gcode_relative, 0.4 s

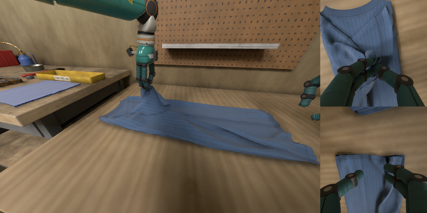R 528 -315 120, 15 0 -99, -99 0 -15, 40, tips 0 -29 145, 12 28 146, -12 28 147. L 595 177 121, 8 7 -99, 96 -26 5, 0, tips 0 7 146, 12 -4 148, -12 -3 147. Base. Head 14 30. Camera 196 22 265, 84 21 -50, 24 -97 0

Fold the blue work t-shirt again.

T2 G91 G1 X-28.7 Y1.8 Z41.8 A2.3 B-1.2 C2.1 S0.0
